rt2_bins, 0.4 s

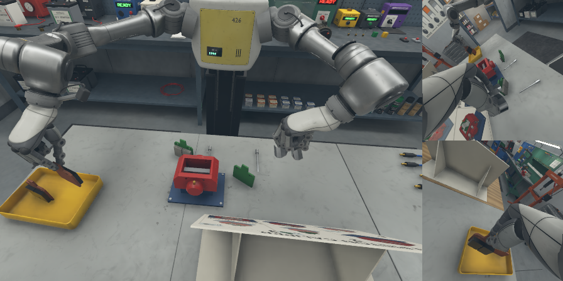R 781 -358 1058, 0 0 -100, 94 -33 0, 0, tips 17 42 134, 18 57 136, 7 48 68, -11 47 61. L 638 225 1056, 0 0 -100, -5 100 0, 2, tips 18 -38 122, 20 -64 124, 7 -48 68, -11 -46 60. Camera 1058 64 1463, -71 -9 -69, -14 99 1

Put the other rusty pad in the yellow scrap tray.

0 133 103 75 128 128 119 255 128 128 128 128 128 128 128 128 128 128 128 128 128 128 128 128 128 128 255 128 128 128 128 128 128 128 128 128 128 128 128
